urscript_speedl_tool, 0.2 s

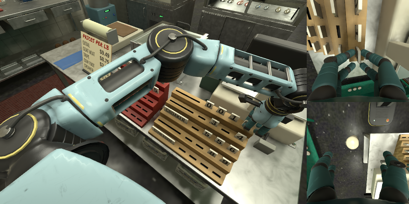R 532 259 -93, 0 100 0, -78 0 63, 112, tips 19 -66 131, 19 66 131, -19 66 131, -19 -66 131. L 353 433 254, 12 98 16, 61 -20 76, 10, tips 19 13 131, 19 -13 131, -19 -13 131, -19 13 131. Base. Head 39 50. Camera 599, 0 77 64, 100 0 0

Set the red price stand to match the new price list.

speedl(in_tool([0.000, 0.000, 0.000, 0.00, 0.00, 0.00]), a=5) # right
rq_move(0) # right
set_thumb([0.000, 0.000, 0.000]) # right
set_index([0.000, 0.000, 0.000]) # right
set_middle([0.000, 0.000, 0.000]) # right
set_ring([0.000, 0.000, 0.000]) # right
speedl(in_tool([0.000, 0.000, 0.000, 0.00, 0.00, 0.00]), a=5) # left
rq_move(254) # left
set_thumb([0.000, -0.023, 0.002]) # left
set_index([0.000, 0.030, 0.004]) # left
set_middle([0.000, 0.027, -0.001]) # left
set_ring([0.000, -0.021, 0.001]) # left
set_base([0.000, 0.000, 0.00])
set_head([0.00, 0.00])
